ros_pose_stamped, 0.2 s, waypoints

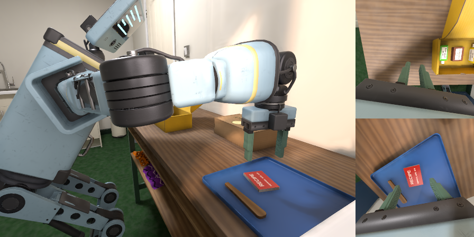R 483 -561 85, 0 0 -100, 96 -29 0, 75. L 475 254 181, 18 0 -98, -24 -97 -4, 24. Base. Camera 111 -840 297, 41 87 -26, 90 -43 -3
right_pose: {position: {x: 0.4832, y: -0.5609, z: 0.0854}, orientation: {x: 0.803, y: 0.596, z: -0.001, w: 0.003}}
right_gripper: {position: 0.0753}
left_pose: {position: {x: 0.4752, y: 0.2543, z: 0.1807}, orientation: {x: -0.988, y: 0.124, z: -0.090, w: 0.009}}
left_gripper: {position: 0.0241}
base: {forward: 0.0000, left: 0.0000, turn_left: 0.000}

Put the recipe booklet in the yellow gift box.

right_pose: {position: {x: 0.4829, y: -0.5625, z: 0.0414}, orientation: {x: 0.803, y: 0.596, z: -0.002, w: 0.002}}
right_gripper: {position: 0.0723}
left_pose: {position: {x: 0.4754, y: 0.2542, z: 0.1806}, orientation: {x: -0.988, y: 0.124, z: -0.090, w: 0.009}}
base: {forward: -0.0001, left: 0.0000, turn_left: 0.000}
